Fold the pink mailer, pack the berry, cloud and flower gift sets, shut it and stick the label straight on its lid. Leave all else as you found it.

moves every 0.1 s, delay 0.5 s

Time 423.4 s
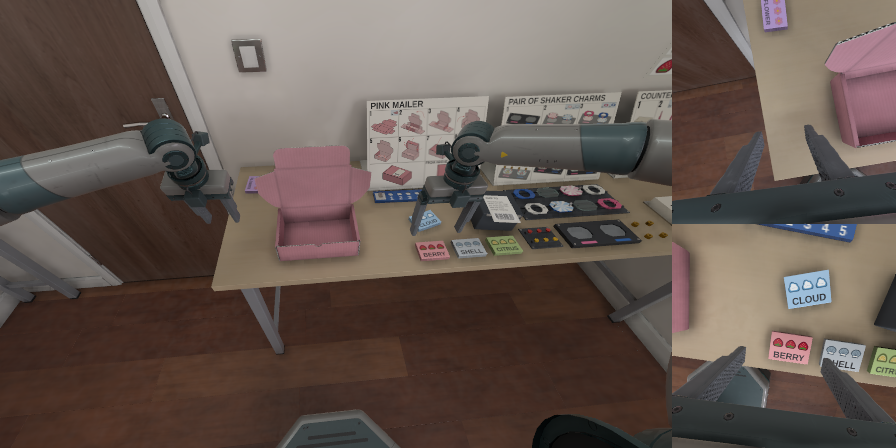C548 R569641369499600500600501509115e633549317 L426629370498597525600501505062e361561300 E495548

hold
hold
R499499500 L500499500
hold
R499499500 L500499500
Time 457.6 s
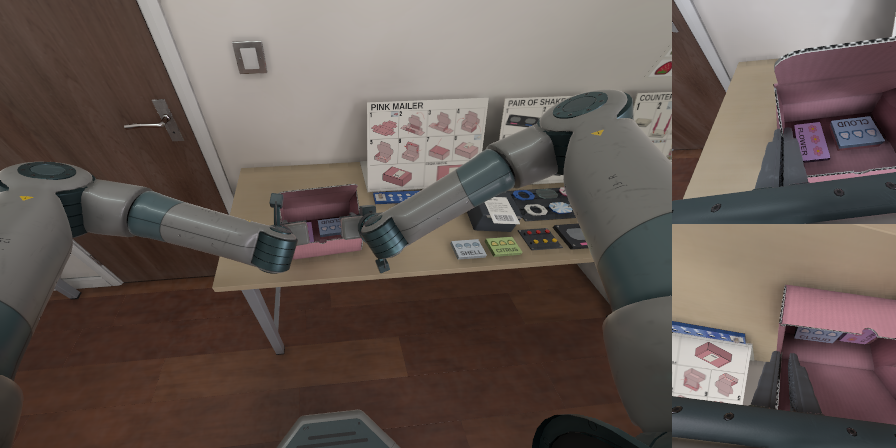C548 R514639383487562577401499484014e593551341 L463639374486562577598499519002e393568323 E495548

R529453507489470484500e560446461
R516452512488467482507
R504455514488468483500
R496457515488470484500
R493459517488472485507e473423490
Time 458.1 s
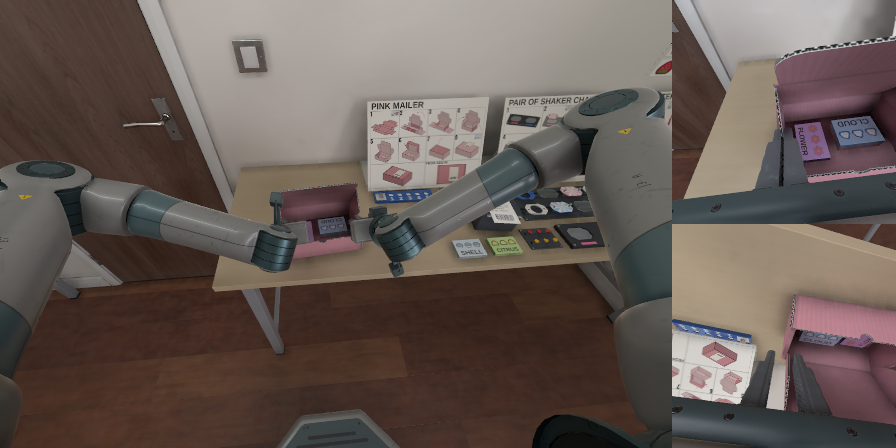C548 R521634377485564575402502479028e604549337 L463638374486562577598499519002e393568323 E495548

R490461517489473486500
R486464516490474486500e464454501
R482467514491475487500e470480508
R479471512490474486507e475503515
R465480508487468483500e461522529
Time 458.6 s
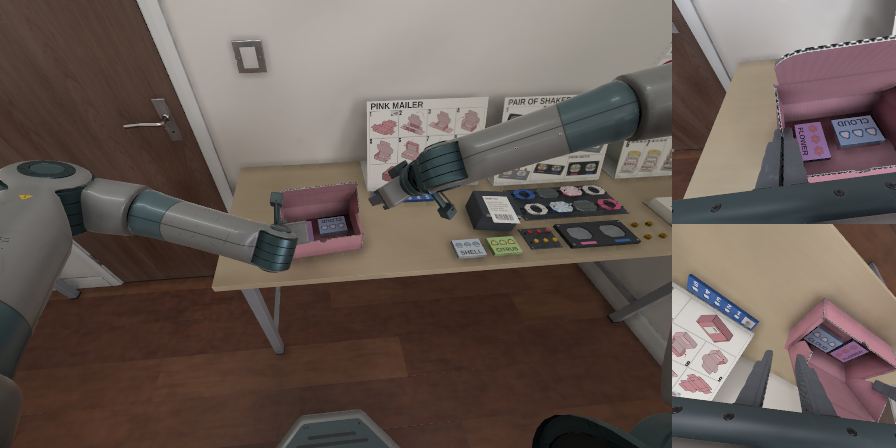C548 R528618382475580555421517441035e617524326 L463638374486562577598499519002e393568323 E495548

R448490503484460478507e433529540
R433499497482455476500e403527544
R426503495481453475507e383527539
R425505490485463481500
R428508486491477488500
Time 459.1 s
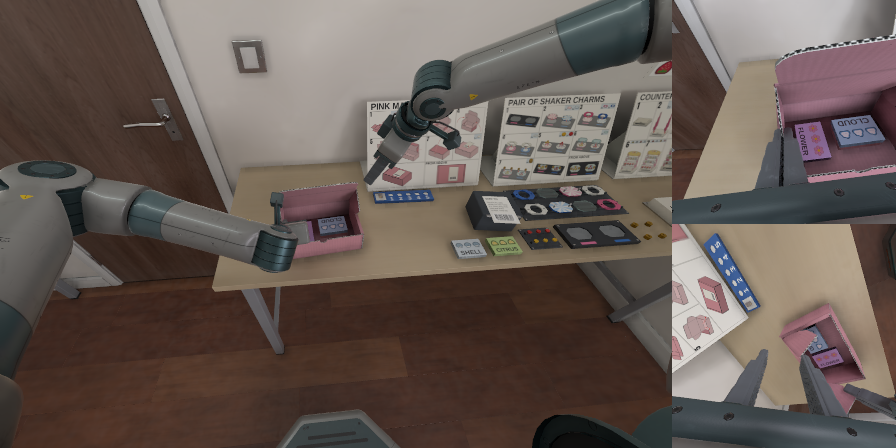C548 R523604389476591535451520415049e606507326 L463638374486562577598499519002e393568323 E495548

R446509484
R469509484 L501499499501500500500
R489509484
R499510484
R503513482
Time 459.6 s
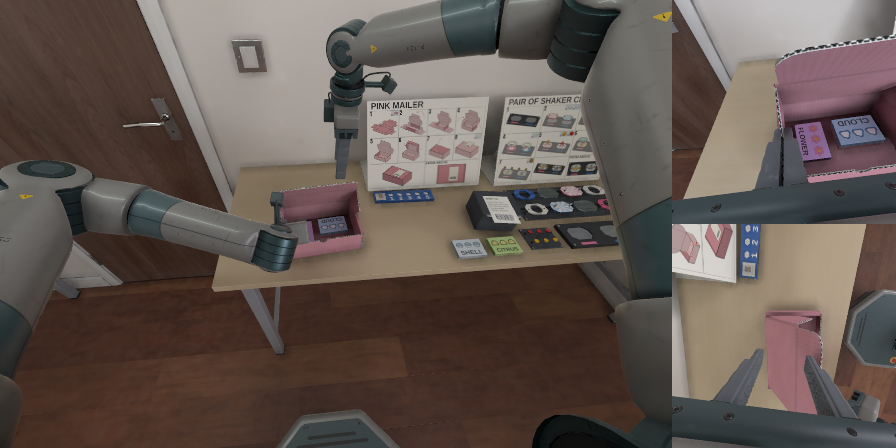C548 R499603389496600504508504400063e572516340 L463638374486562577598499519002e393568323 E495548

R503516482
R503521483
R503526486
R502529491
R502529496499500500497e497516504
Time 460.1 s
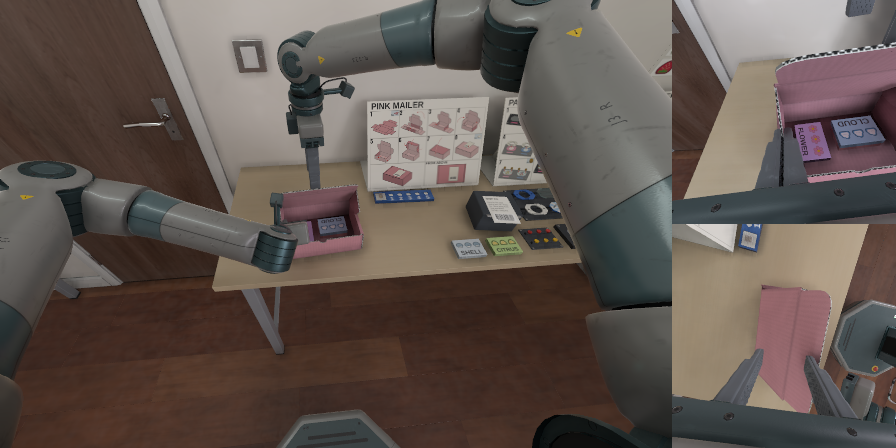C548 R486607384501600500518500402062e557519342 L463638374486561578598499519002e393568323 E495548

R501528501
R500526506
R500518504
R501506498501500500488
R503495492
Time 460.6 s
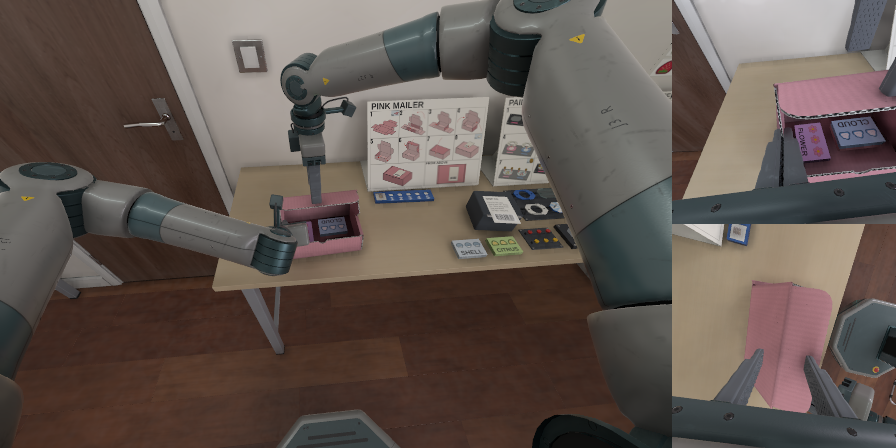C548 R487614379501600501518501402062e560521342 L463638374486561578598499518002e393569323 E495548

R503488487 L501498499500500500512
R503488487
hold
hold
hold
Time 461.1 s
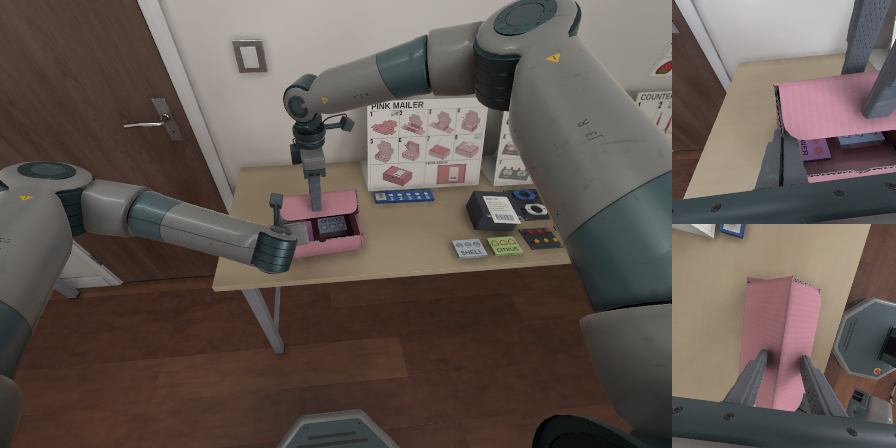C548 R486622379501600500517500402049e558526343 L463638374486561578598499519002e393568323 E495548

R501499499
L501499498
hold
hold
hold
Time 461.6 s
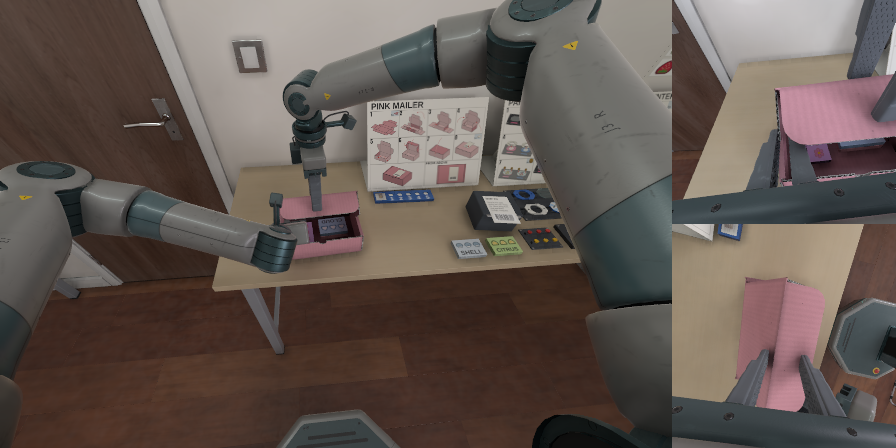C548 R487619376501600500518500402047e560522343 L463638374486561578598499519014e393568323 E495548

L501499499
R502499500500500501500 L502499497499500500500
L503499488495500499500
L501500477489500499500
L490501473480500497500e479482492
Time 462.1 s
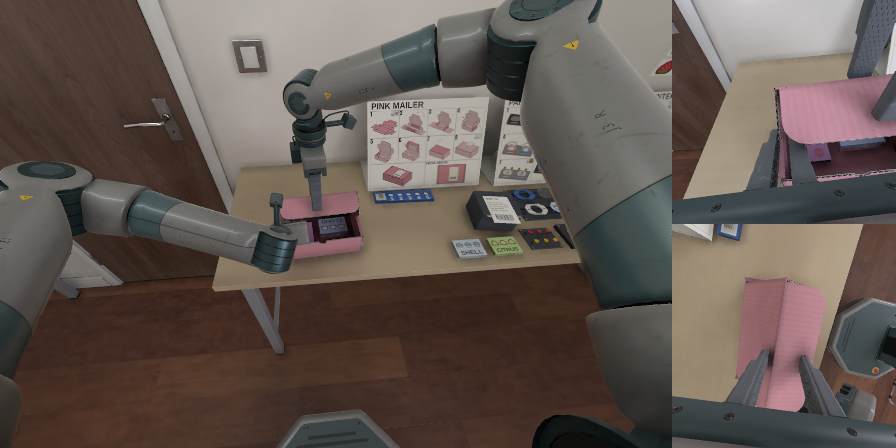C548 R487619376501600500517500402047e560522343 L463638374486561578598499519014e393568323 E495548

R501500499 L475501477473500495500
L462502494470501492500
L454505513470503488500
L457508532472504486500
L465509546474504484500
L477510552476503484500
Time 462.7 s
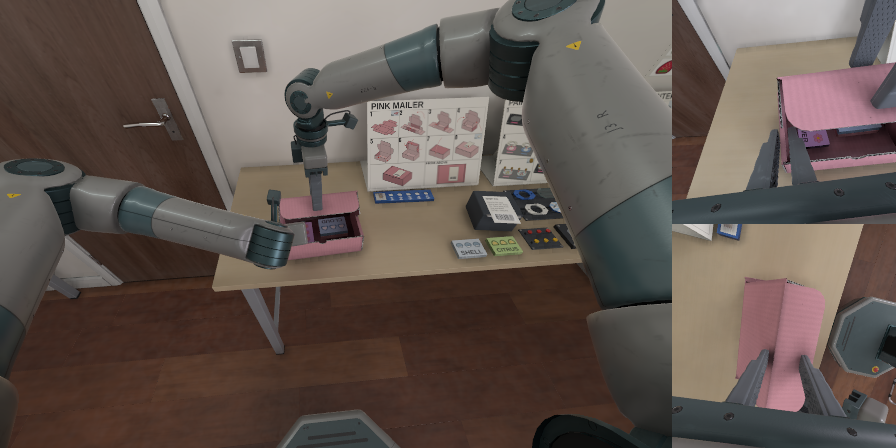C548 R487618376500600500517500402047e561522343 L462639368487572569598500519014e391567322 E495548

L485510555477503485500
L495510552480503486500e532509523
L502510548482503488500e542516526
L508509544485503490500e551519529
L519509542489502492500e561521532
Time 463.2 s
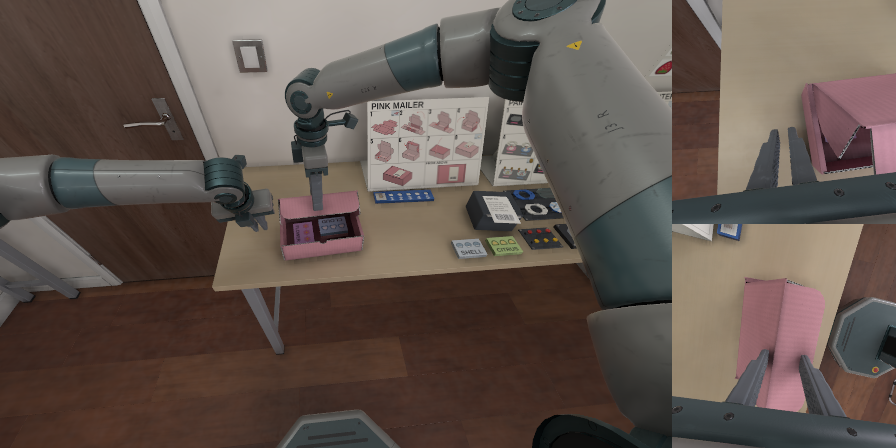C548 R488618376500600500517500402047e561523343 L446642376502594535598492516014e374557312 E495548

L531510541493501495537
L545509535
L556509526500500500540
L561507512501500501540
L561507499501500501536e545505512
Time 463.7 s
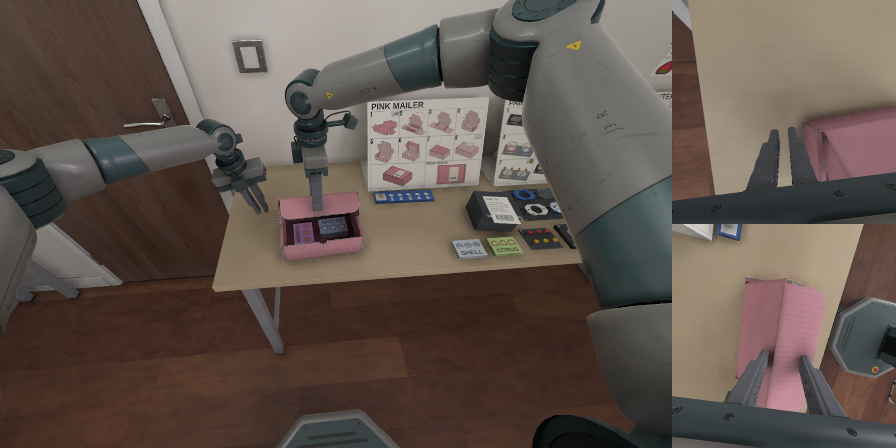C548 R487619376500600500517500402047e561523343 L444647397519598508596479517014e385561319 E495548

L549506489501500501500e526502506
L531504483
L515502484
L506501486
L502500490
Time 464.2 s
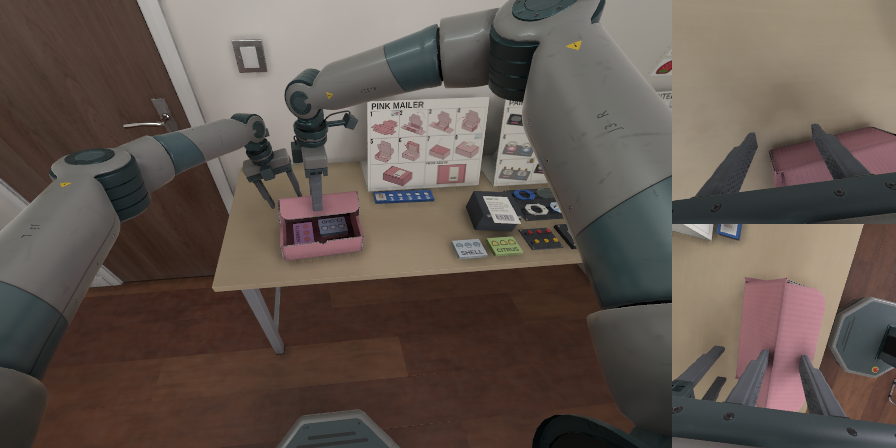C548 R487619376500600500517500402047e561522342 L463651408523597503596477517090e410567329 E495548

L501499494
hold
hold
hold
hold
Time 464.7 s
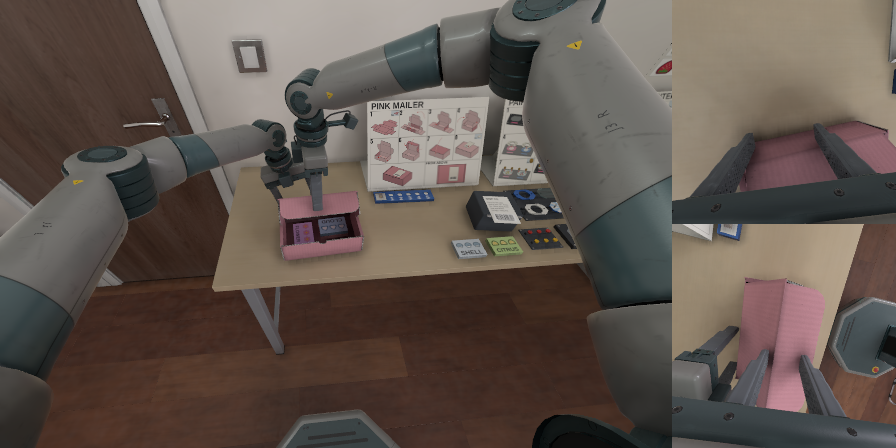C548 R487619376500600500517500402047e561522343 L473652403522597504596477517090e413567331 E495548

hold
L501499498
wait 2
R500506502503500500508
R499513506505500501505
R499517507508500501500
R499518507509500502496 L501499499
R499518504509500502500
R500519501510500502500
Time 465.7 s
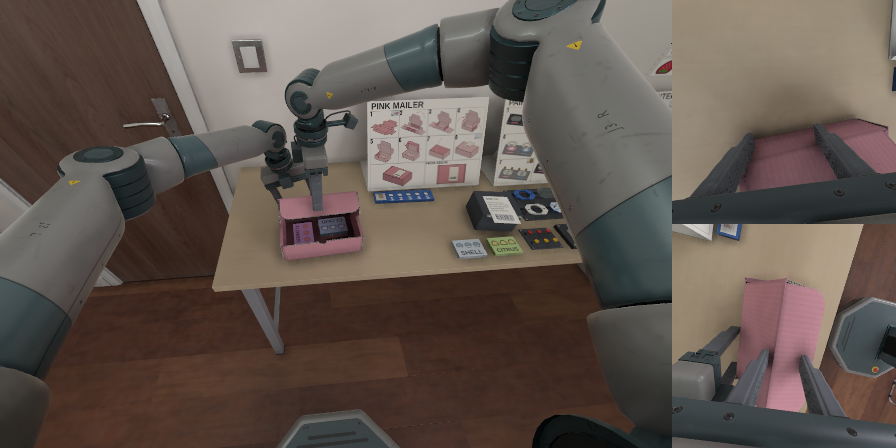C548 R487619376500600500517500402047e561522343 L473652403522597504596477517090e412567330 E495548

R501518497511500502500
R501517494511500502500
R502516492512500502497
R502516491512500502500
R502517490511500502500
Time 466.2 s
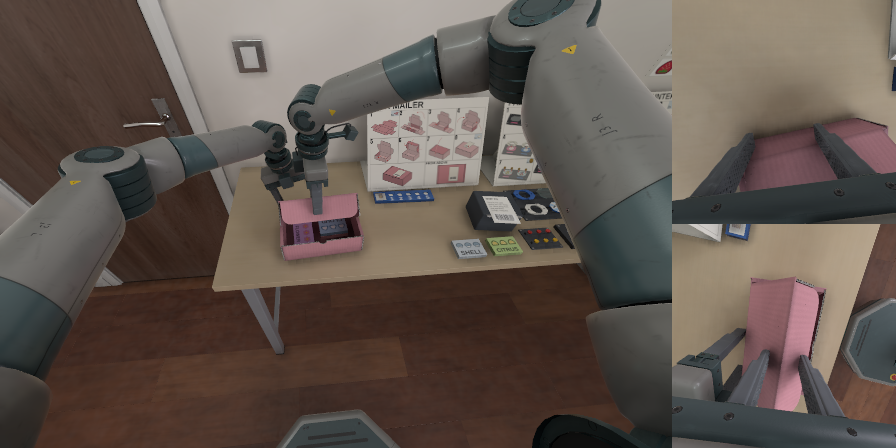C548 R487625378498600510517510402044e561524343 L473652403522597504596477517090e412567331 E495548

R502517490511500502500
R502517491510500502500e500512503
R502517491510500502500e502519505
R502517492510500502500e504525506
R501516493508500502503e504525506
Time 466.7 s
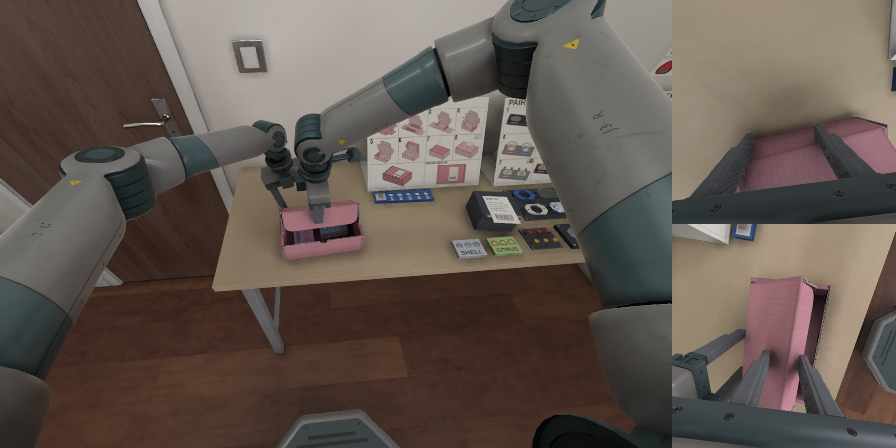C548 R488631376495596527517528405043e561521343 L473652403522597504596477517090e412567331 E495548

R501514493500500500500
R501510493490500498510
R502509491482500497500
R502509488480500497517
R502512484481500498500
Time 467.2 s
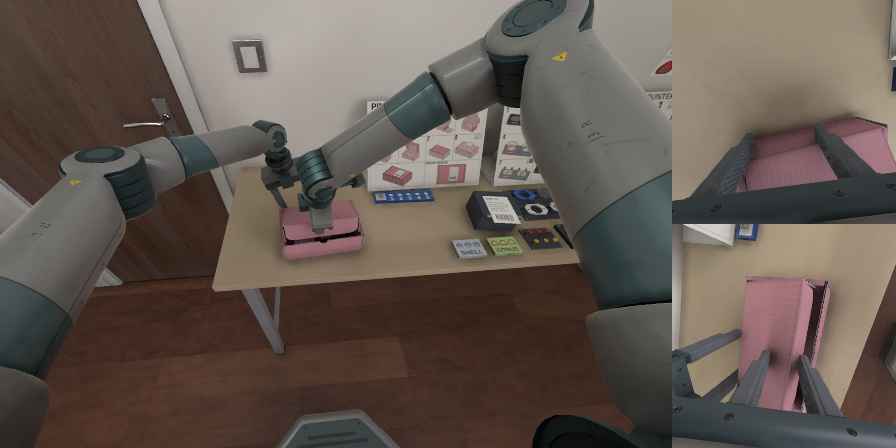C548 R488637373493591540516541410043e562525343 L473652403522597504596477517090e412567331 E495548

R502512483486500498500 L500497500
R502515485 L499491504
R501517489 L496481508
R501515494499500500500 L493464507
R501512497500500500503 L491451504
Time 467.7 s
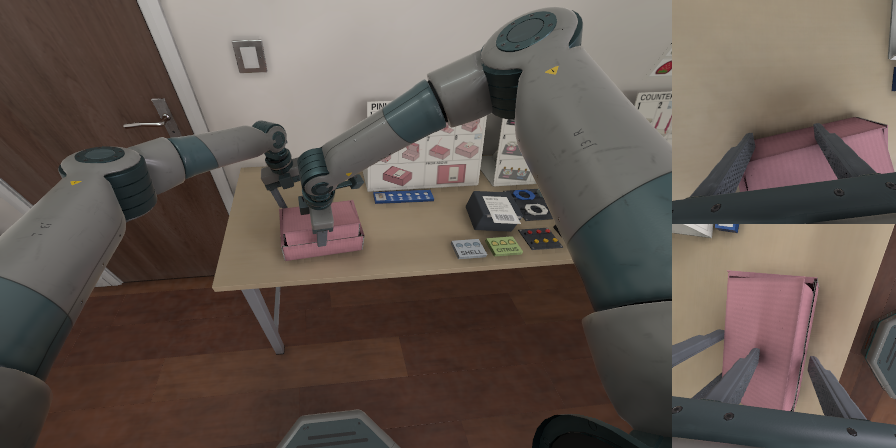C548 R489641370496596526517526405074e562529344 L473653403522597504596477517090e412567330 E495548

R501507498 L492457500
R501502498
R500490499 L498489498
R503477500500500500496e504484497
R516463503502501500500
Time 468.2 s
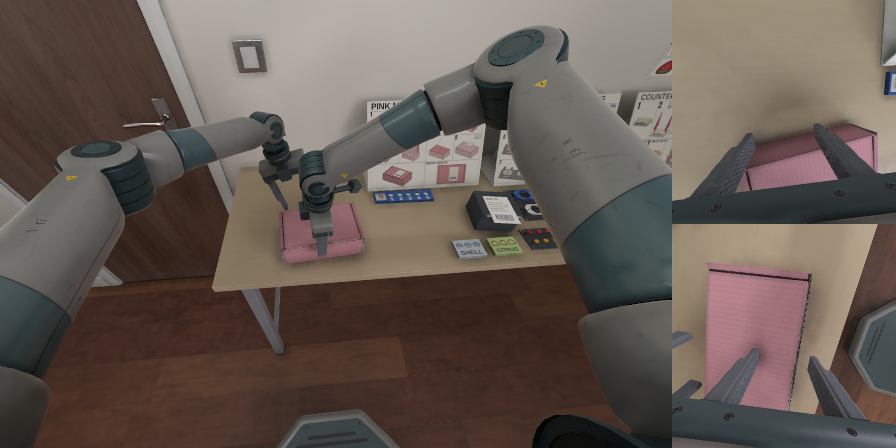C548 R489647366497598517517518403074e562534345 L472646405523597504596477517090e413565331 E495548

R533456505504502500497 L500497496500500499460
R549461507506503500500 L499490480498501494460e481500494
R560471510507503501500 L498482462495502488460e460501485
R566482513507503501500e564494486 L496475448493504483460e447502478
R568489515507503500495e569507485 L495474444492504481460e445506475
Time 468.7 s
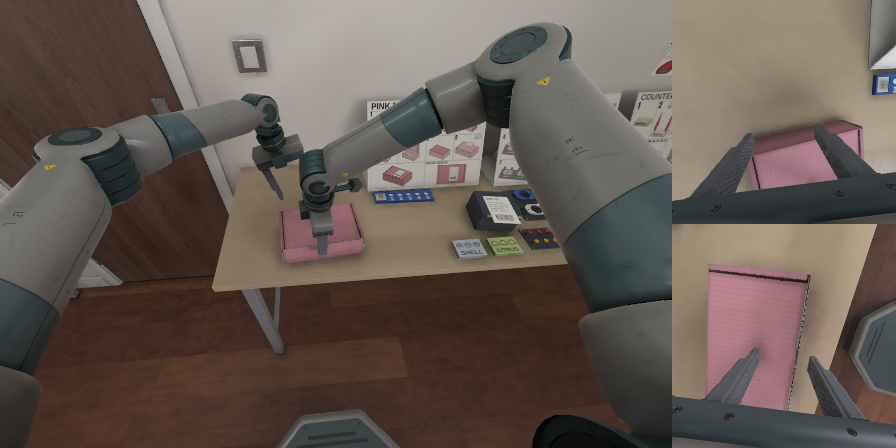C548 R490644366497598518517518403073e562533345 L470637405522597504596477517090e410559330 E495548

R569494516507503500500e569515483 L496480457494503485500
R570495516507503500497e572521479 L498488474496502491500
R571496516507503500500e567520476
R572497516507504500497e565516472
R572497515507504500500e564519468
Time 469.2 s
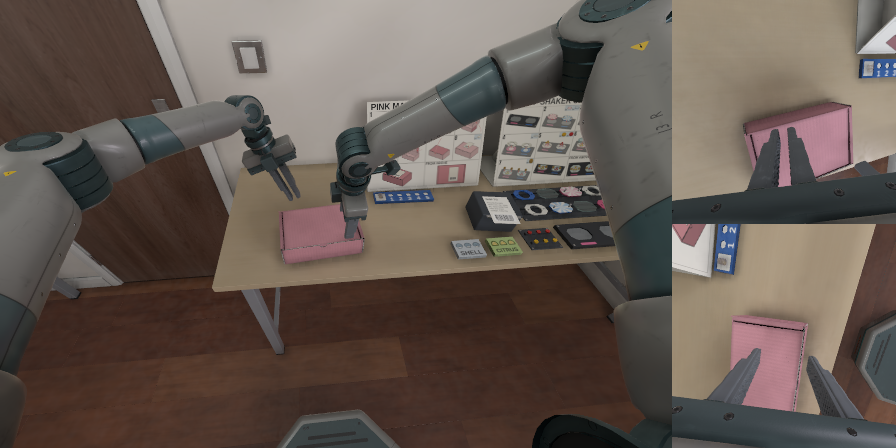C548 R510632371497597526513526404065e580522340 L470632394534594499593466516000e399559327 E495548

R571497511508504500497e563522464
R571497504508503500500
R571497497508503500500
R571498492507503500500e561525448
R571498489507503500495
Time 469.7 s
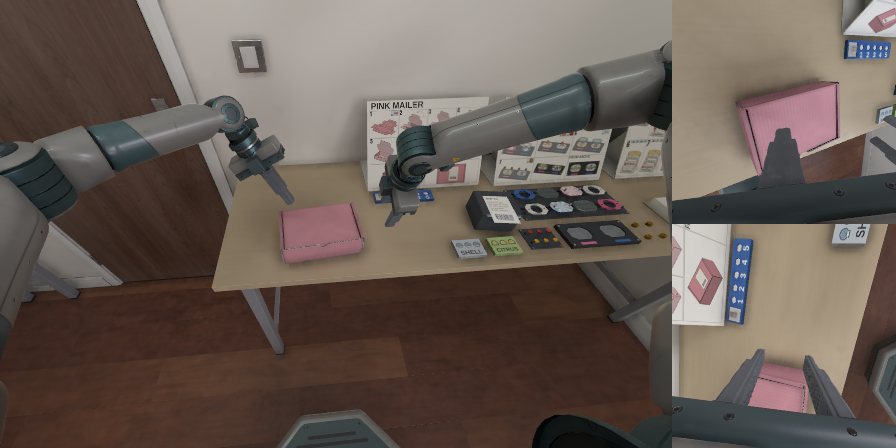C548 R538630378497594535509535407059e609528332 L469628386544590494589458516000e388560321 E495548

R572499488507504500500
R572499487508504500497
R571499486508504500500
R570499486507503500497
R571498486507503500500
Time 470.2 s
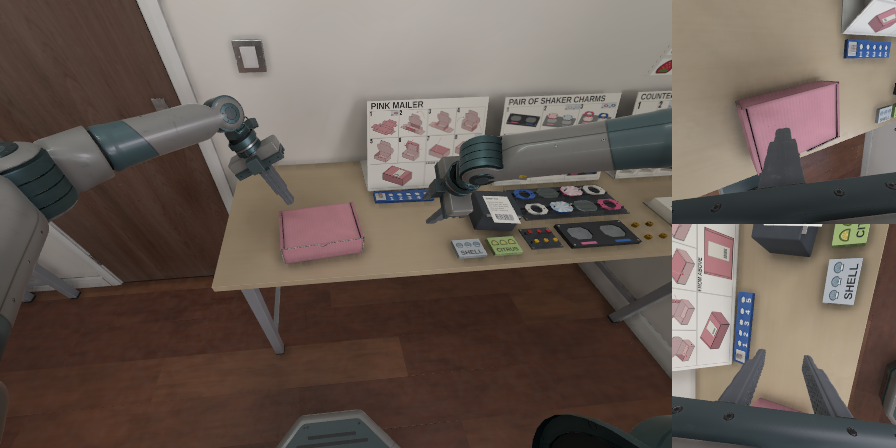C548 R566629379498589545505545411051e635536314 L469628386544590494589457516000e388560322 E495548

R571498487507503500500
R571499487508503500500
R568503489508504500495
R555518497508504500500
R540533506507503500500
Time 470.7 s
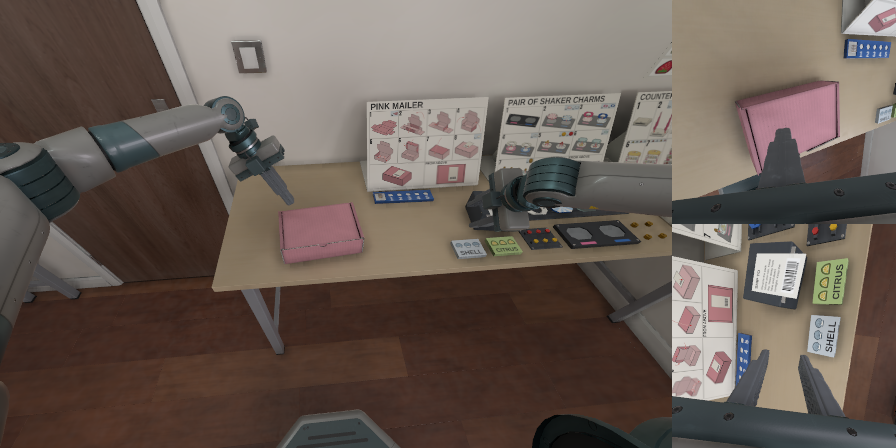C548 R595630375500585553501553415045e655545289 L469629386544590494589458516000e388560322 E495548

R522531508505502499500
R510519506
hold
R500501499
hold
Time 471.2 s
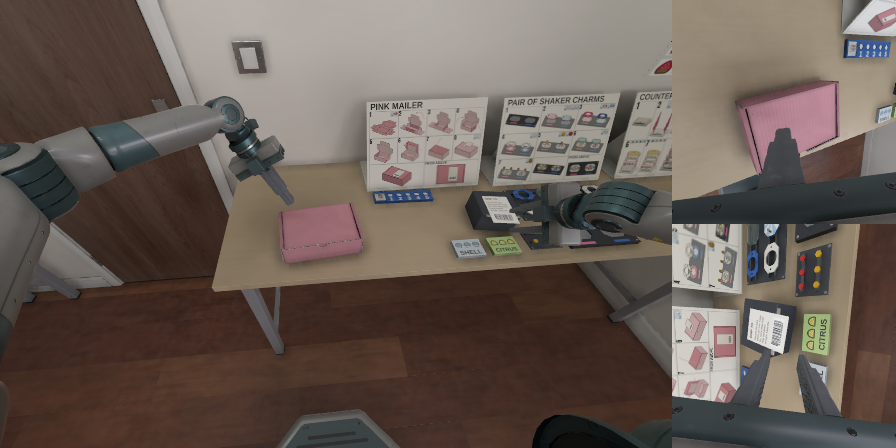C548 R621633372502579562496562422040e664552264 L468629386544590494589458516000e388560322 E495548

hold
hold
hold
R499498500
R498498500 L498500499
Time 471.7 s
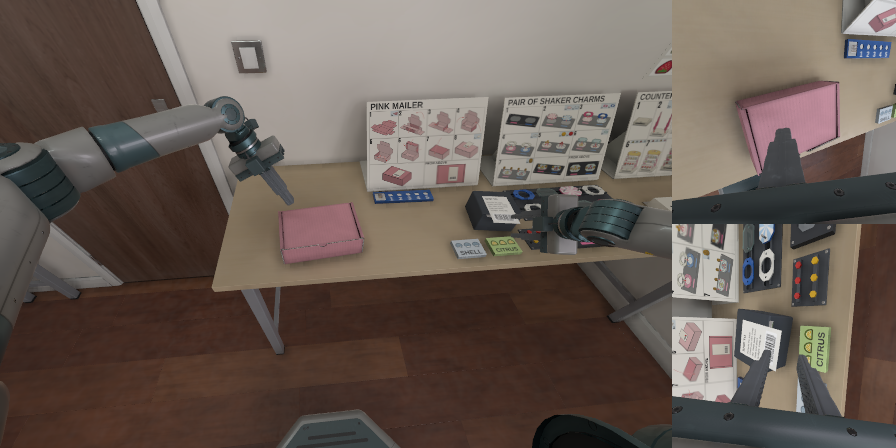C548 R625639374503576564496564424040e664553264 L468629386544590494589458516000e388560322 E495548

hold
hold
L499499499
hold
hold
R500509514500500500497
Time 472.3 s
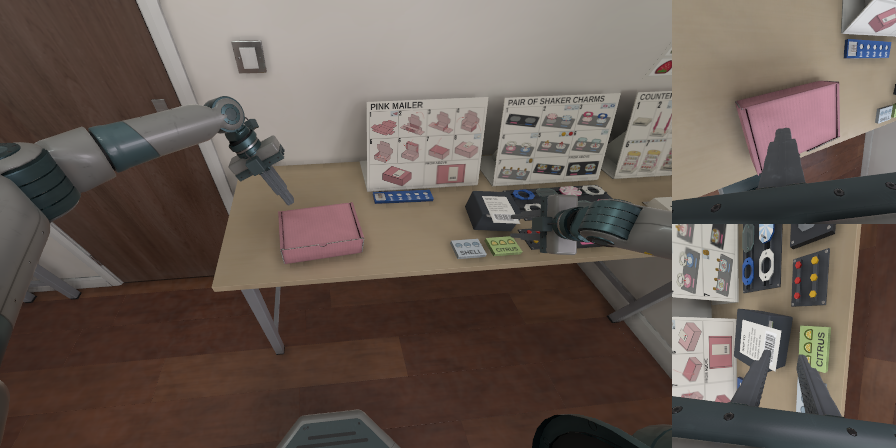C548 R625640374504576564496564424040e664553264 L468629386544590494589458516000e388560322 E495548

R501517528
R501517536
R501509534500500500495
R500497524
R500488513500500500494
R499485506
R499486503
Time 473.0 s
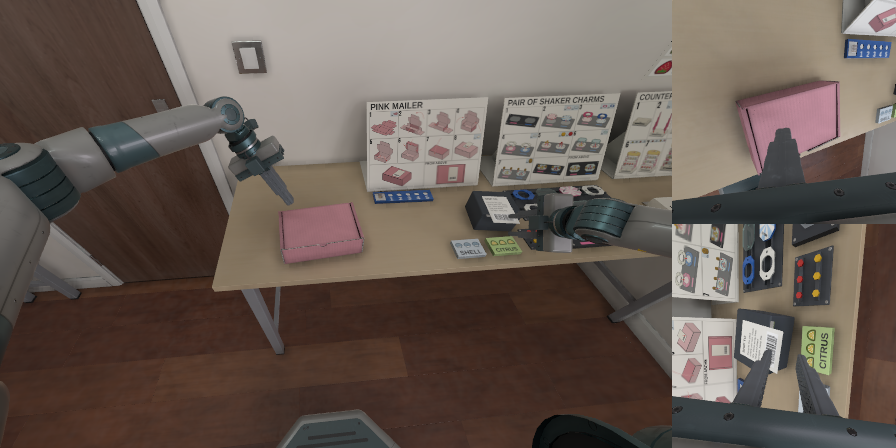C548 R625642378503576564496564424037e663553269 L468629386544590494589458516000e388560322 E495548

R499491502
hold
hold
R499498499501500500474
hold
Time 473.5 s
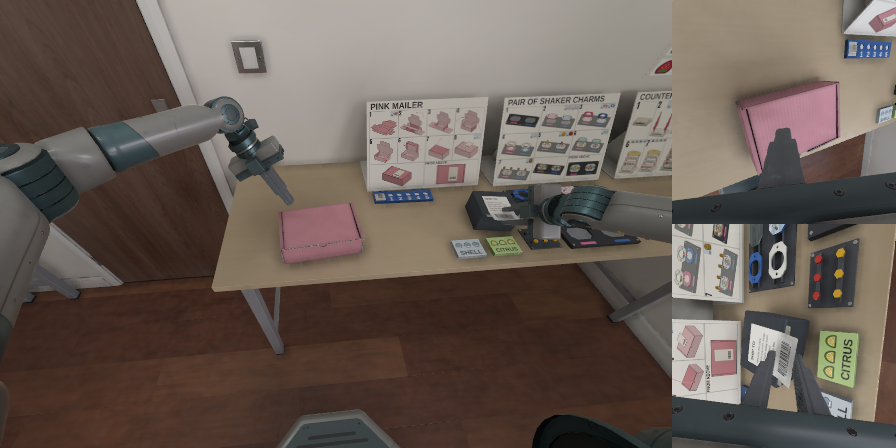C548 R625642387503577564496564423026e660553276 L468629386544590494589458516000e388560322 E495548

hold
hold
hold
hold
R500498499
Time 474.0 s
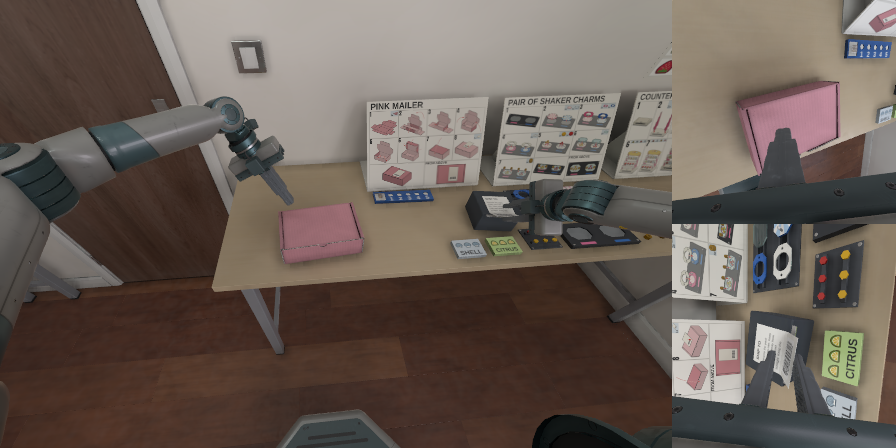C548 R625640388503577564496564423022e660552276 L468629386544590494589458516000e388560322 E495548

R500494500
R500490500
R500484501
R500478501
R500471502
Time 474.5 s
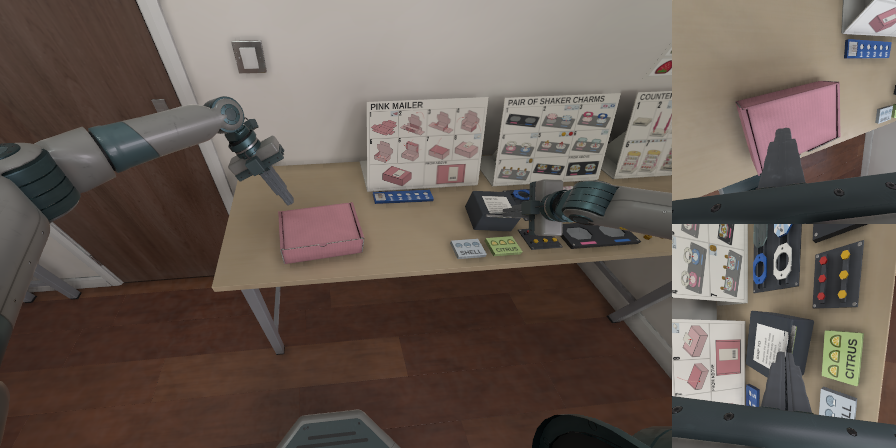C548 R625640388503577564496564424000e660552276 L468629386544590494589458516000e388560322 E495548

R498463503
R492452502500499500500
R482447501500498500500
R463456499500497500500
R445472497500496499500
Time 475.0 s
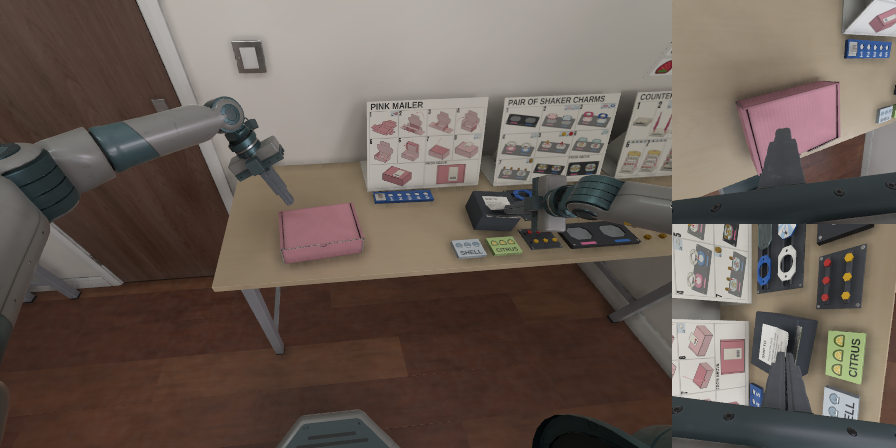C548 R625637388503577564496564424000e661551275 L468629386544590494589458516000e388560322 E495548

R432486496500496499500e486489535
R426493496500496500500
R424496496500497500500
R424498495500497500500
R424499495500496500500e472492551
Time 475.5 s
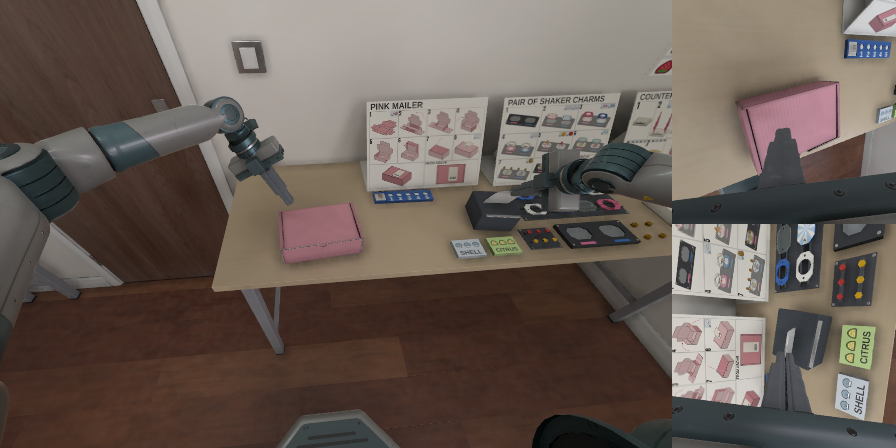C548 R621620389502576564497564424000e661549273 L468629386544590494589458516000e388560322 E495548

R424498496500496500500e468492553
R423498496500496500500e463492555
R423498496500496501500e458494555
R423499495500496501500e454495554
R423499495500496500500e449496554
